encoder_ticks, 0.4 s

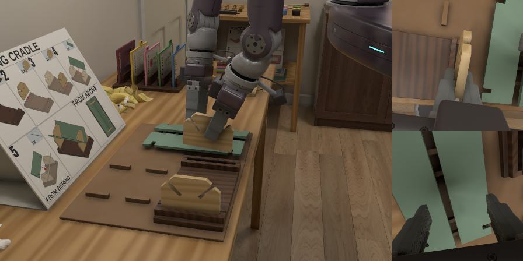R joints 18 35 53 80 56 18 -48, 413 -244 81, 11 23 -97, 39 89 26, 77. L joints -40 56 9 111 7 -21 10, 401 -84 104, 34 -23 -91, -41 -91 8, 12. Torso joints 808. Base. Camera 567 754 487, -14 -90 -41, -99 15 0
2252,2442,2649,2958,2683,2254,1496,77,1595,2686,2149,3315,2125,1810,2159,12,808,0,0,2048

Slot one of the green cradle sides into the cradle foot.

2264,2576,2439,3108,2439,2118,1696,77,1539,2733,2143,3288,2338,1795,2019,0,808,0,0,2048
